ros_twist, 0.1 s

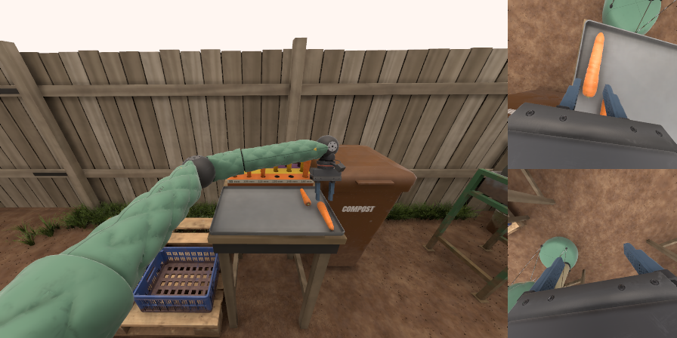R 426 -606 294, 0 0 -100, 0 -100 0, 110. L 761 -147 73, -35 -7 -93, -20 98 0, 42. Base. Head 12 27. Camera 149 14 500, 87 19 -46, 21 -98 -1

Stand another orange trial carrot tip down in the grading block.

right_twist: {linear: {x: 0.000, y: 0.000, z: 0.000}, angular: {x: 0.00, y: 0.00, z: 0.00}}
right_gripper: {position: 0.110}
left_twist: {linear: {x: -0.001, y: -0.001, z: -0.089}, angular: {x: 0.00, y: 0.00, z: 0.00}}
left_gripper: {position: 0.042}
cmd_vel: {linear: {x: 0.000, y: 0.000}, angular: {z: 0.00}}
head: {pan: 0.00, tilt: 0.00}
